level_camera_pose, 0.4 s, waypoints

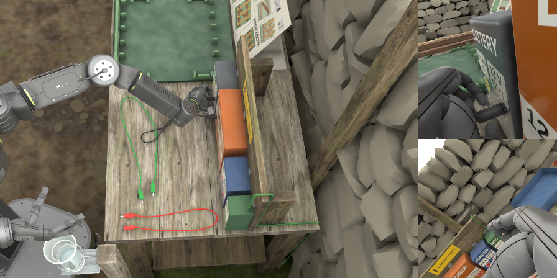R -273 984 333, 53 14 84, 80 23 -55, 81, tips 13 -10 103, 18 89 104, 3 90 105, -11 90 102, -24 88 86. L 84 1383 873, 52 83 22, 7 21 -98, 14, tips 13 -22 90, 14 -59 92, 5 -37 56, -8 -34 49, -18 -34 44. Base. Camera 1436, 5 89 46, 100 -6 0
R432746333553514584580523445081t500500500i500500500m500500500r500500500l500500500 L521846468552583522507521402014t500500500i500500500m500500500r500500500l500500500 B500500500

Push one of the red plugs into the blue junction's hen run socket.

L518841464554582518513513402015t501502501i499499500m500501507r500500503l501501505 B500500499
